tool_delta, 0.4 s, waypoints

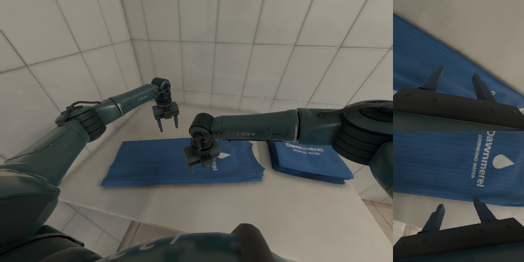R 17 439 316, 0 99 13, 92 -5 39, 66. L -136 435 546, 3 100 -3, 92 -2 38, 66. Base. Head 18 40. Camera 1340, 0 64 77, 100 0 0

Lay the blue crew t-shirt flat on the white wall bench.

R528438537502498540500 L463573548505495540500 E500500
